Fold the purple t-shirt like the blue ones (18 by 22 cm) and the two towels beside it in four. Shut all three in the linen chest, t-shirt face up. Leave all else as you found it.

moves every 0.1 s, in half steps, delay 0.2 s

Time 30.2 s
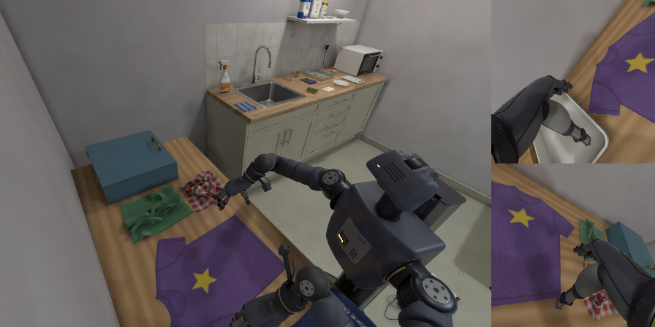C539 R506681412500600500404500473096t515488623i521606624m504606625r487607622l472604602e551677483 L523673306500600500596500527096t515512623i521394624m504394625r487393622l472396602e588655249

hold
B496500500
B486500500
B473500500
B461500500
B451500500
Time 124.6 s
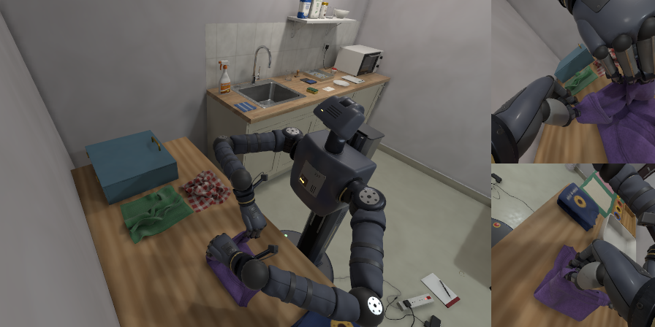C539 R525682381491599511564514424000t515538624i521554626m501552625r487547622l473549609e490647466 L496682360473590533558543431001t515463625i522446627m501448626r487453622l473451610e598664313

R520522475 L520520475501500502500
R519522476501500502500 L519522476501500502500
R517524477503500503500 L519526476501500502500
R517526477 L519526476
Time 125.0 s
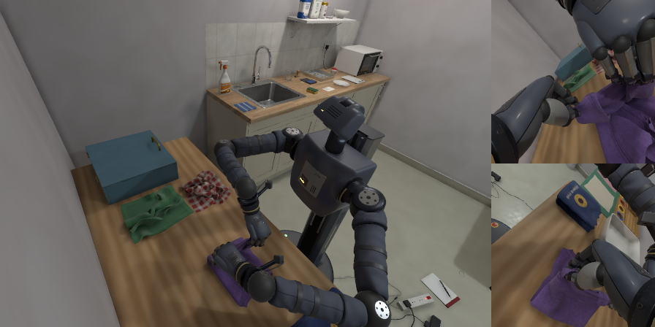C539 R529687376490599512563515424000t515538624i521554626m501552625r487547622l473549609e492649460 L501687354472590533558544431001t515463625i522446627m501448626r487453622l473451610e603667312

R517528477501500502500 L517528477503500500500
R516530481501500502500 L516530478
R512530484501500502500 L516532481501500502500
R512532484501500502500 L514532483
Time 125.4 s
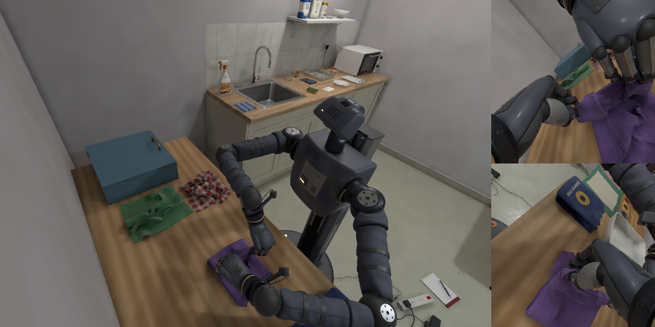C539 R533693371489598513563518425000t515538624i521554626m501552625r487547622l473549609e494651454 L505693349471589535558545432001t515463625i522446627m501448626r487453622l473451610e608670312

R512534484501500502500 L512534484501500502500e514508498
R508534485501500502500e508510485 L511534485
R508530488501500502500 L511530488
R505524490 L508526491
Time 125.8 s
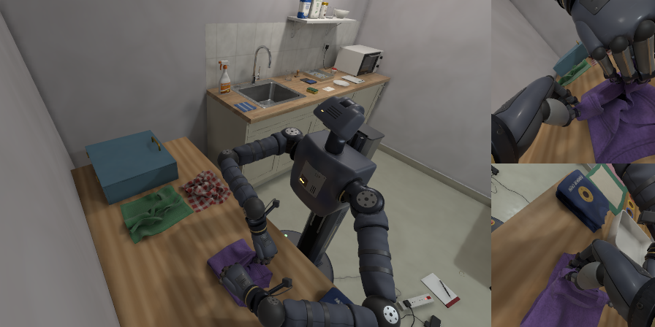C539 R535700368488598515563519425000t515538624i521554626m501552625r487547622l473549609e496654451 L507700346470589535557546432001t515463625i522446627m501448626r487453622l473451610e611672312

R506522495501500502500 L505520493
R503514497 L503514497
R502506499 L502508499
R500502500
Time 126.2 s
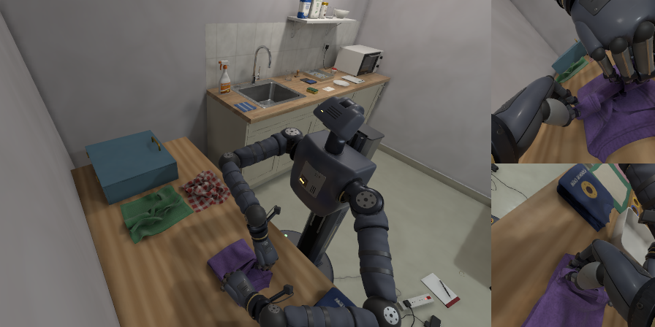C539 R536705366487598516563521425000t515538624i521554626m501552625r487547622l473549609e498656449 L509705344470589536557546432001t515463625i522446627m501448626r487453622l473451610e613674312

hold
hold
R500500500499500498500t506543475 L500498500499500498500t506457476l500499500
R500500500497500497500t504532484i498482491m503493496r500504501l499505500 L500498500495500497500t504468484i498520491m503508495r500495500l499495500
R498500501496500495500t502509496i500502499m502503499r500512501l498509501 L500500503492500494500t502490495i499502497m503496498r500487500l498489500
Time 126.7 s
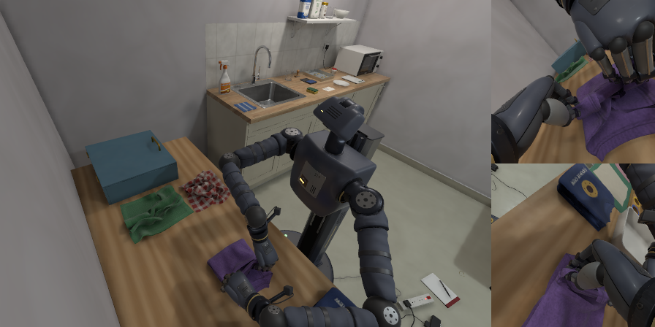C539 R536705366487598515563520425000t515538624i521554626m501552625r487547622l473549609e498656448 L509706344470589535557546432001t515463625i522446627m501448626r487453622l473451610e613674312

R498498501493500495500t500492500i499513500m502512500r500515501l499517501 L500500503489500491500t501507500i500490499m502487500r500484500l498484500
R500500500493500495500t499488500i497514500m501513500r501511499l500512500 L500500503488500489500t501511500i502486500m502487499r501489500l500488500
R500502500493500495500t499486501i498511499m502512500r500508499 L501498502488500489500t501513501i501489499m501489500r500492500l501492500
R502502499493500495500t500493500i499503499m501505500r500505499l501505499 L501500502488500489500t500507500i500495499m501496499l501495500
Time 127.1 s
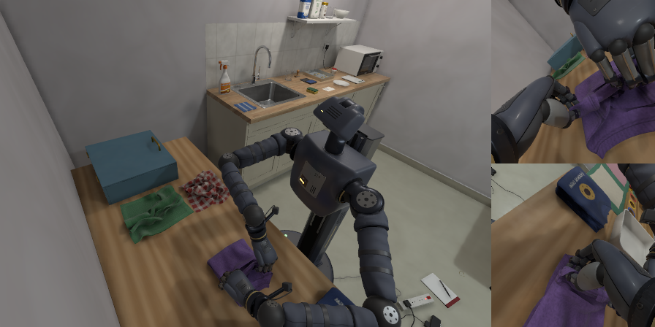C539 R536705365490599512564515424008t516537624i522561626m503559625r487559623l471561610e497658450 L509706344475592529559538429009t515464624i521441626m503440626r487440622l471439610e611672312

R500500500495500494500t500499500m501500500r500504500 L500500500488500489500t500502500i500501499r500497500
R500500500495500494500i500498500m500498500 L500502500488500492500t500499500m500502500
R500502497493500495500 L500502500488500492500
R502504496493500495500 L503502500488500489500
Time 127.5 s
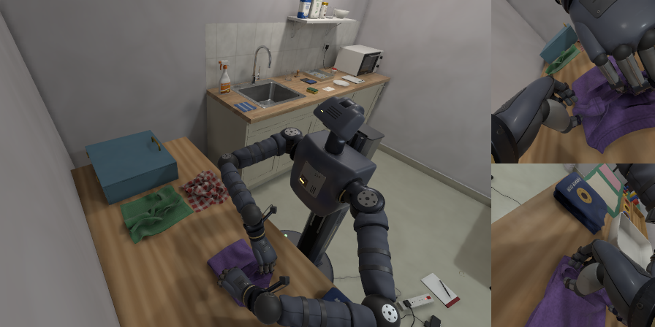C539 R537706365495600507564508424024t515527624i521567625m505566625r488566621l472568609e496661453 L509706343483597519562526426025t515473624i521434625m504433625r488434622l472432610e608668311

R502504496493500495500 L503500500488500489500
R502504496493500495500 L503504497488500489500
R503504497495500494500 L502504496488500489500
R503504495495500494500 L505504496489500491500
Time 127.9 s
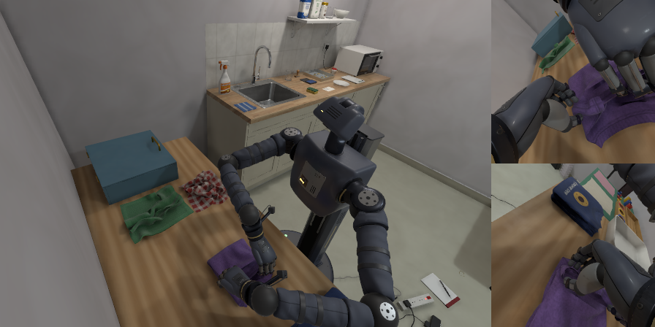C539 R537706364498600502564503423023t515528624i521566625m504566625r488566622l472568609e496663454 L510707343490599512564515424023t515473624i521434625m504434625r488434622l472432610e606666311

R503504492493500495500 L505504496488500492500
R508506491493500495500 L506504492487500491500e490480498
R509506489493500495500 L509504489489500491500
R511506485493500495500 L511504485491500492500
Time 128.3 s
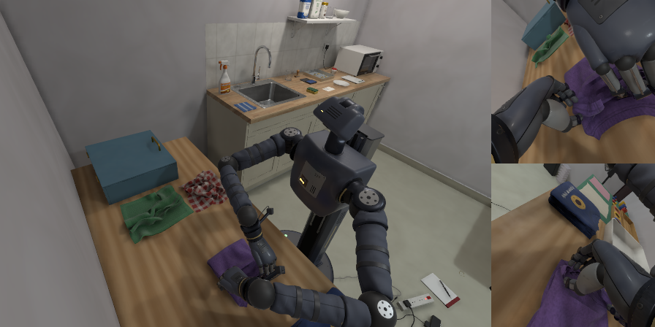C539 R538708362502600498564497423023t515528624i521566625m504566625r488566622l472568609e496666456 L511708342498600502564503424023t515473624i521434625m504434625r488434622l472432610e604664311

R514506480496500495500 L516506481492500494500
R516506478497500497500 L517506480495500494500
R514504480496500498500 L516506481496500495500
R516504481 L516506481
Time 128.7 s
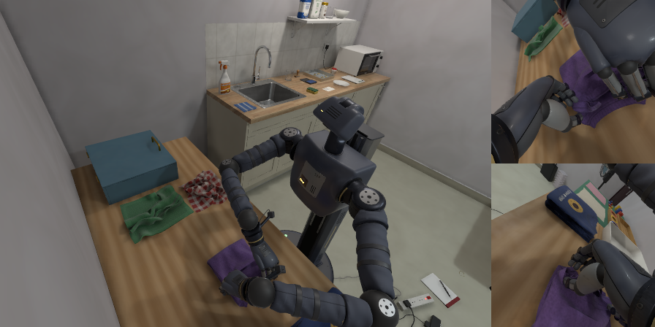C539 R541709358506600494564492424023t515528624i521566625m504566625r488566622l472568609e498669454 L514709338503600496564494424023t515473624i521434625m504434625r488434622l472432610e604661310

R516504481499502498500 L516504481497500497500
R517504480e510496481 L514504480
R516504478 L514504480
R514500483 L516500481501500502500
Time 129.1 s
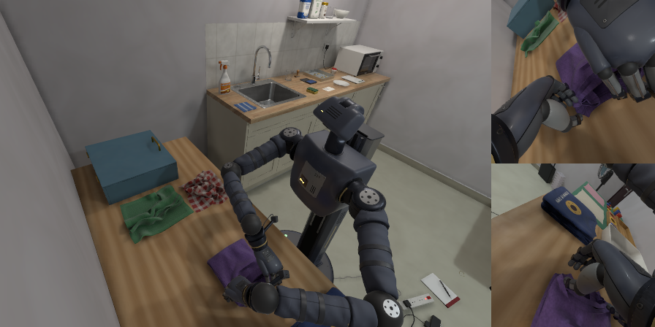C539 R544710354507599492563490423023t515528624i521566625m504566625r488566622l472568609e500670450 L518710333506600493564491424023t515473624i521434625m504434625r488434622l472432610e606661310

R511494488501500502500 L514494483503498503500
R508484493503500503500 L508484488504496505500
R506476498 L505476493504496505500
R503474500501500502500 L502474496503498503500
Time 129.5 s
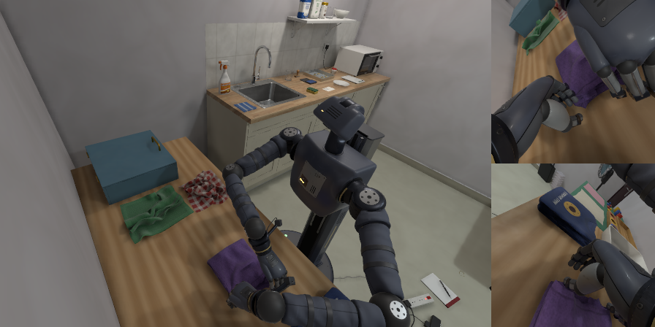C539 R547709350506600493564491423023t515528624i521566625m504566625r488566622l472568609e503668445 L521709329504600495566494425023t515473624i521434625m504434625r488434622l472432610e611660309

R501474502501500502500 L500474497503498503500
R501472502501500502500 L499472496503498503500
R503472500 L500472497504498502500
R503474500501500502500e496474495 L500474497
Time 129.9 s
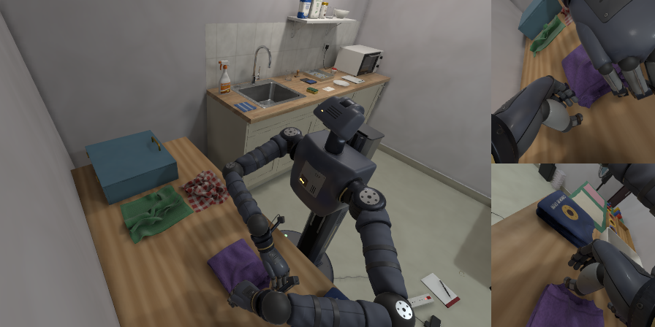C539 R548704350505600494564493423023t515528624i521566625m504566625r488566622l472568609e502665444 L521704328502600497567497426023t515473624i521434625m504434625r488434622l472432610e612659308

R501474502e495466494 L500474497501498502500
R501476502e496470495 L499476498
R501480502501500502500e496468498 L499480498501500502500
R501484502e497472497 L498484501
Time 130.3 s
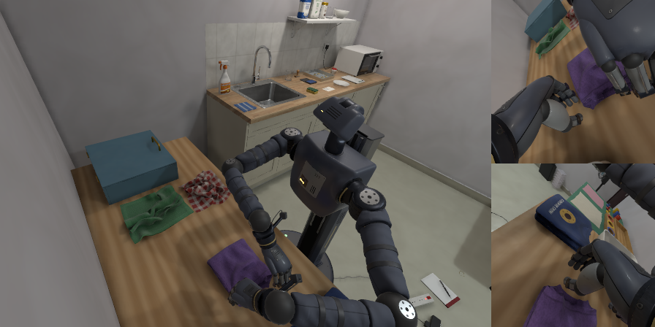C539 R548698350504600495564494423023t515528624i521566625m504566625r488566622l472568609e501660444 L521698328500600499568499427023t515473624i521434625m504434625r488434622l472432610e613658308

R501490502e497478500 L500490500
L500494500500498500500
R500498500
hold
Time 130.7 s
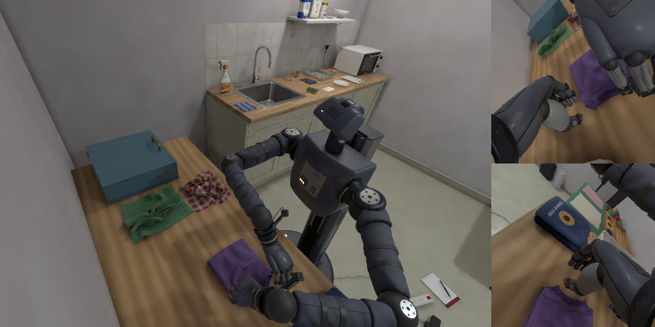C539 R548695351503600496564495423023t515528624i521566625m504566625r488566622l472568609e501653443 L521695327500600500568500427023t515473624i521434625m504434625r488434622l472432610e613657308

hold
R489492509502506499500t500496500i500504500m500505500r500505500l500505500 L504492499501496502500t500505500i500495500m500495500r500495500l501495500
R476482518502514499500t500491500i500509500m500510500r500509500l500509500 L509480498503492503500t500513500i500487500m500486500r500488500l500487500
R463472527500524500500 L515470495502488506500t500514500i500486500m500486500r500488500l501487499
R455464534501532502500r500505500l500505500 L519462494504484507500r500490500l500491499
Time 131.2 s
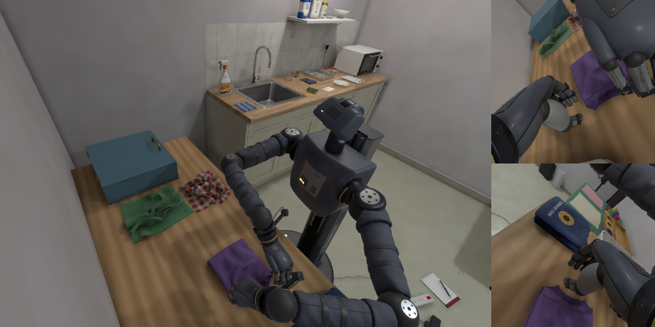C539 R547694352503600496561495421027t515526624i521568625m504568625r488569622l472571609e499652446 L521694327499600500570501429028t515475624i521432625m504432625r488431622l472429610e615656308

R449460536503534500500 L522458494507482508500t500504500
R449462536503532500500 L522458494507482508500
R449462536503534500500 L520458493504482507500l500499500
R449460536503534500500e484458548 L520458493504484507500e540480500
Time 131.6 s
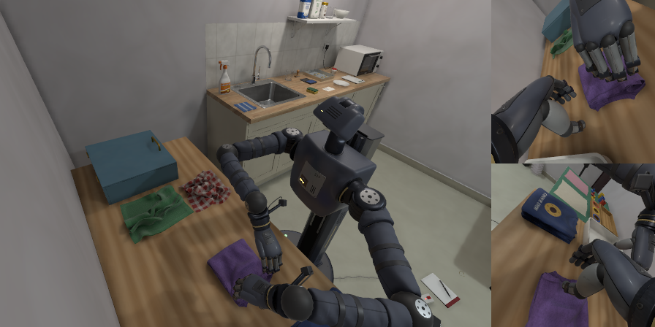C539 R536686359502600496541496409041t515519624i521575625m504575625r488575622l472577609e493645457 L525685326494600504578507438052t515487624i521420625m504420625r488420622l472418609e624654307

R448462537501532502500 L520460493505484509500
R449462536501532502500 L520460493507482508500
R451462535503534500500 L520460493505482506500
R449462536503534500500 L520458493504482507500
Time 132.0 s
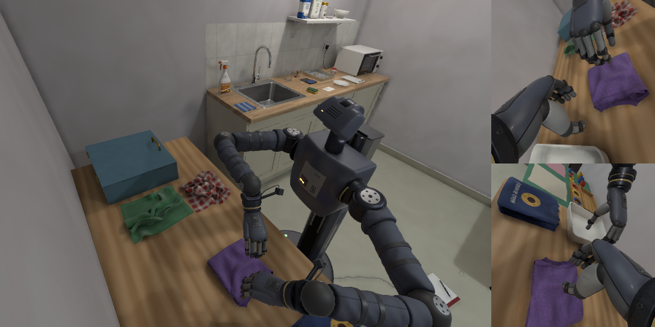C539 R526678366501600497519497402041t515519624i521575625m504575625r488575622l472577609e490639465 L529677325487599505584513447052t515487624i521420625m504420625r488419622l472417609e630651307

R449462536503534500500 L520458493505482509500
R452462536503532500500 L522460494505484506500
R455464534503528500500e502468533 L519464494505484506500
R460470527501526502500 L515470495504486505500
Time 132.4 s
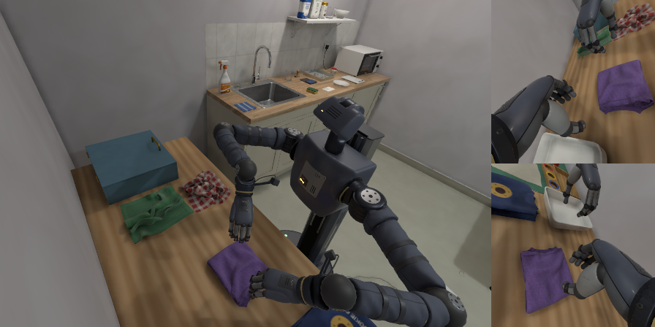C539 R513669375501600499490499401041t515519624i521575625m504576625r488575622l472577609e489631476 L534667323480598507590521462052t515487624i521420625m504420625r488419622l472417609e640648309

R470478521501520502500 L510476496503490503500
R481486514503512500500 L507484496501494504500
R490492506500506500500 L504492499
L502498499500498500500
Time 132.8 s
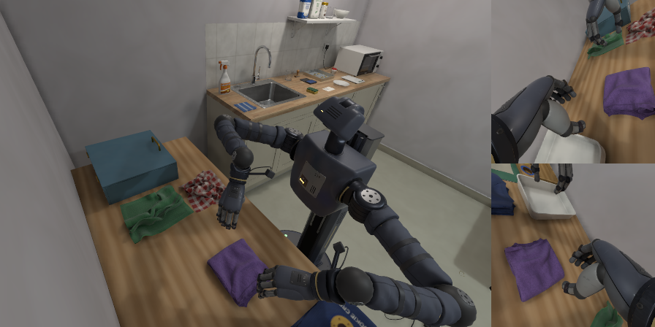C539 R506663380500600499474499404041t515519624i521575625m504576625r488575622l472577609e489627481 L536661322476597508592525471052t515487624i521420625m504420625r488419622l472417609e644647309

L500500500
hold
hold
B500500505
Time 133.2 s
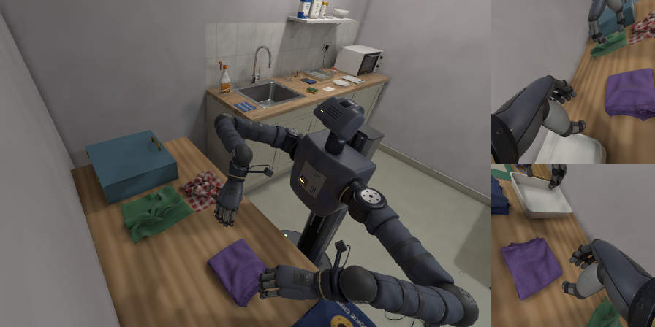C539 R505662381500600499471499404041t515519624i521575625m504576625r488575622l472577609e489627482 L537660322475597507593526472052t515487624i521420625m504420625r488419622l472417609e645646310

B500500512
B499500522
B499500530
L504500499 B499500539
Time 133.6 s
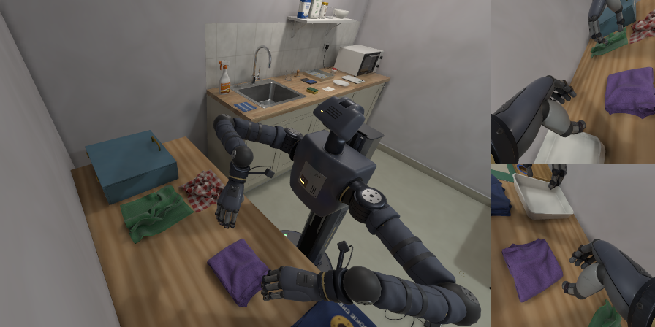C539 R506662379500600499473499404041t515519624i521575625m504576625r488575622l472577609e489627480 L540660320475597506593526474052t515487624i521420625m504420625r488419622l472417609e647646310

R502500499 B499500546
R502500499 B498500552
B498500558
L503498500 B498500564
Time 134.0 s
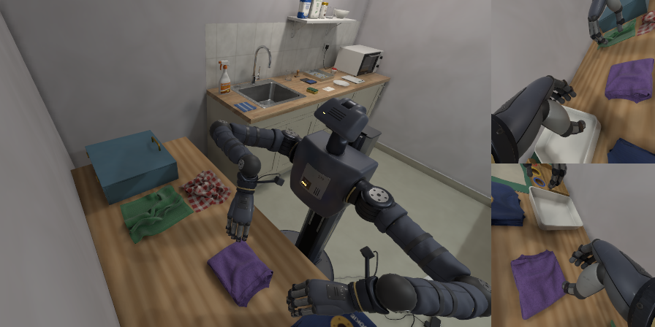C539 R516662366500600499486499401041t515519624i521575625m504576625r488575622l472577609e486627466 L557660312474597503596526487052t515487624i521420625m504420625r488419622l472417609e663646316

B498500570
R502500499 B498500573
B498500576
B498500578
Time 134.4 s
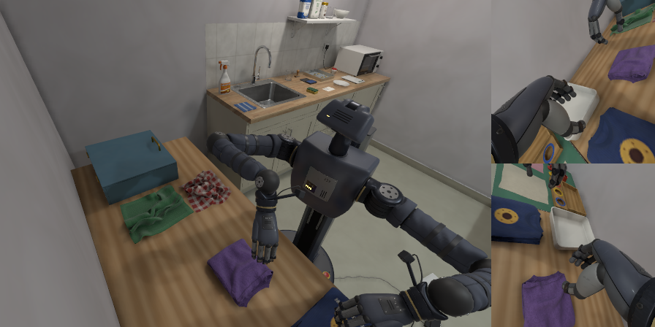C539 R536662349500600500506500400041t515519624i521575625m504576625r488575622l472577609e486627441 L587660305474597498596526506052t515487624i521420625m504420625r488419622l472417609e689646329

B497500580
B497500580
L501500502 B498500580
B498500578
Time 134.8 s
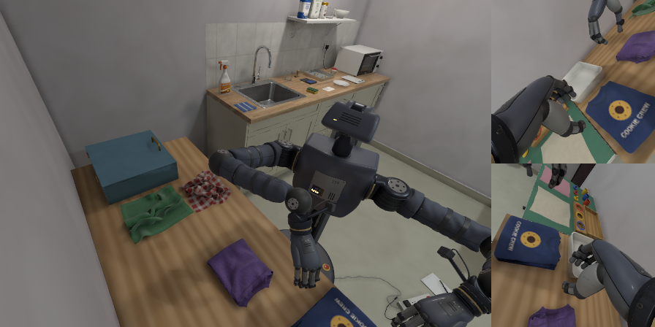C539 R566662333500600500533500406041t515519624i521575625m504576625r488575622l472577609e495627405 L628660304476597491591526532052t515487624i521420625m504420625r488419622l472417609e722646358

B498500575
B498500571
B498500567
B498500562
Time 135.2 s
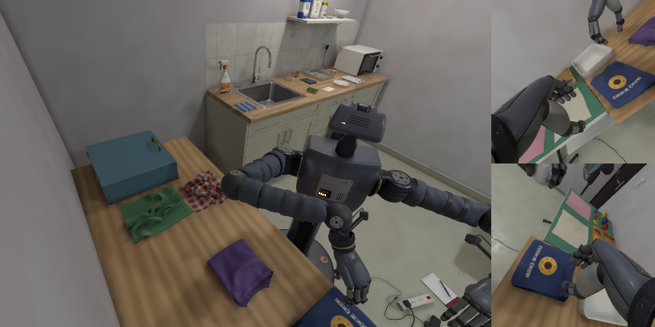C539 R592663326500600500552500415041t515519624i521575625m504576625r488575622l472577609e505627385 L658660311478597486582526550052t515487624i521420625m504420625r488419622l472417609e737646380

B498500556
L497500500 B498500549
B498500542
B499500534
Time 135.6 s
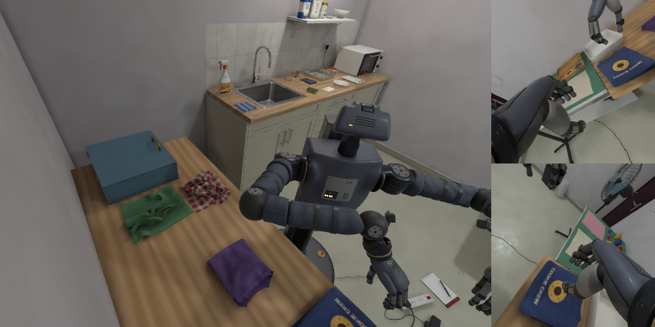C539 R615662325500600500567500426041t515519624i521575625m504576625r488575622l472577609e520627366 L683660322481597482572526565052t515487624i521420625m504420625r488419622l472417609e748646406

R496500501 B499500525
L497500497 B500500517
L496498498 B500500509
hold
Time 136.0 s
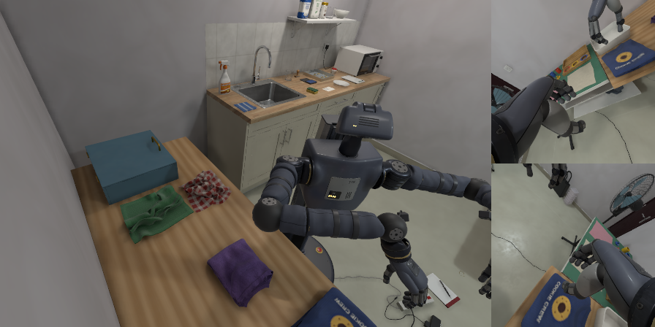C539 R627662327500600500574500432041t515519624i521575625m504576625r488575622l472577609e529627357 L695660330483597481565526571052t515487624i521420625m504420625r488419622l472417609e752646421

hold
B500500500
B500500504
B499500512
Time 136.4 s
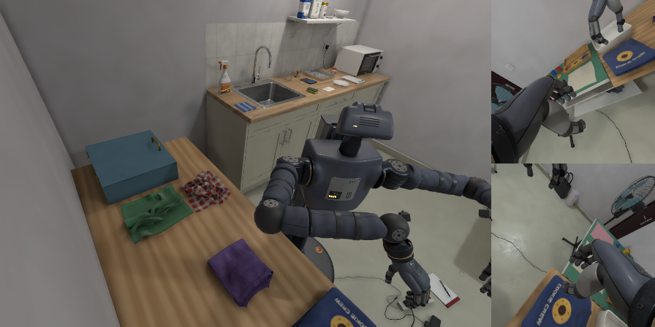C539 R628662327500600500574500433041t515519624i521575625m504576625r488575622l472577609e531627355 L696660331483597481564526572052t515487624i521420625m504420625r488419622l472417609e752646423

B498500524
L503500503 B496500536
R504498502 B495500547
B495500556
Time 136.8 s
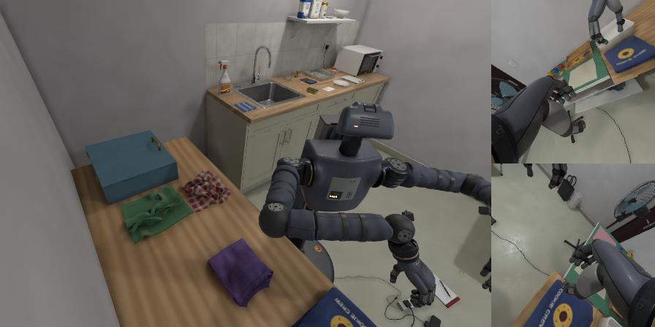C539 R634663328501600500578499437041t515519624i521575625m504576625r488575622l472577609e534627353 L701660335484597480561526575052t515487624i521420625m504420625r488419622l472417609e753646429

R503500503 L501500502 B494500563
L501500502 B493500569
B493500573
B493499576
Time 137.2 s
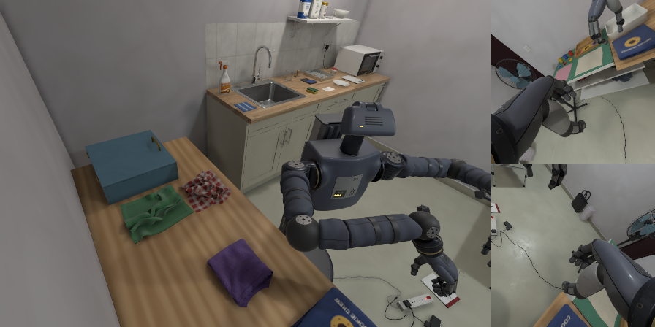C539 R659663338501600500589500454041t515519624i521575625m504576625r488575622l472577609e558627341 L723660359489597477544526586052t515487624i521420625m504420625r488419622l472417609e754646463

B493499576
B493499574
B493499570
B493500566
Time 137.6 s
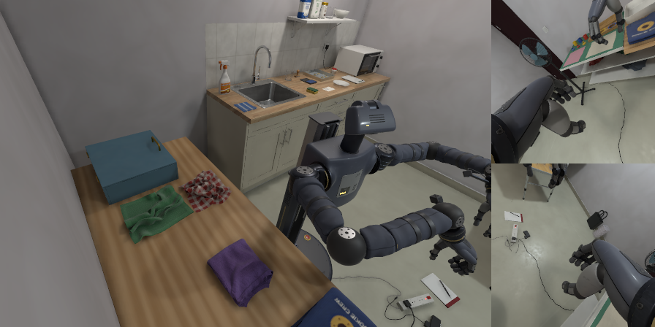C539 R681663353500600500596500474041t515519624i521575625m504576625r488575622l472577609e578627335 L739660386493597475525526593052t515487624i521420625m504420625r488419622l472417609e749646490

B494500559
B495500550
B496500540
R497500497 L499500496 B497500529
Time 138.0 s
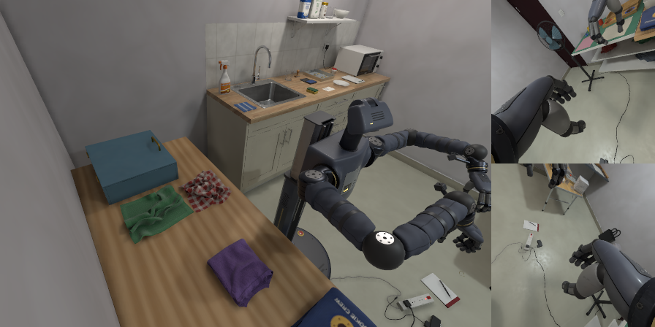C539 R698662370500600500600500493041t515519624i521575625m504576625r488575622l472577609e602627333 L749660415498597474507526596052t515487624i521420625m504420625r488419622l472417609e738646520

B499500517
R499500496 L499500496 B499500506
R499500496 B494500500
B486500499
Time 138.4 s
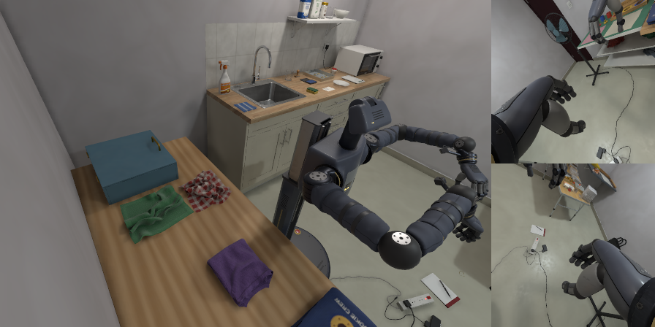C539 R704662378500600500600500501041t515519624i521575625m504576625r488575622l472577609e613627333 L751660426500597474499526597052t515487624i521420625m504420625r488419622l472417609e731646533

L495496504 B477500500
B468500500
B460500501
B453500501
